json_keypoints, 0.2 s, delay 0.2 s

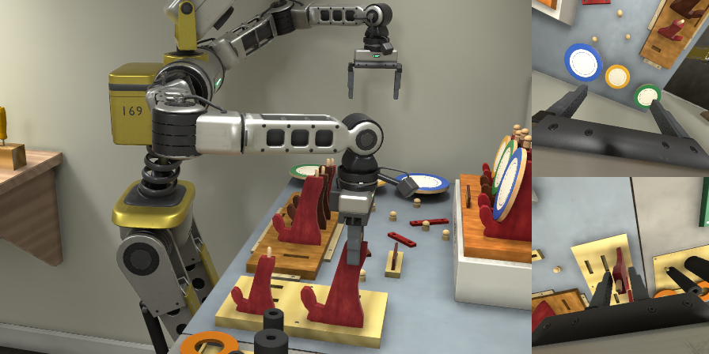R 398 -473 163, 0 0 -100, -21 -98 0, 29. L 500 280 291, 0 0 -100, -100 0 0, 110. Base. Camera 296 -1525 640, -5 95 -31, 100 5 0
{"right": {"points": [398.2, -473.1, 282.5, 403.4, -449.1, 162.5, 393.2, -497.4, 162.5]}, "left": {"points": [500.8, 279.9, 411.1, 435.4, 280.1, 291.3, 565.4, 280.0, 290.9]}, "base": [0.0, 0.0, 0.000]}

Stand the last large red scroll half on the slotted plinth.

{"right": {"points": [397.9, -472.5, 282.6, 400.2, -462.6, 162.6, 396.0, -482.5, 162.6]}, "left": {"points": [500.8, 280.0, 411.1, 435.4, 280.1, 291.3, 565.4, 280.0, 290.9]}, "base": [-0.2, 0.0, 0.000]}
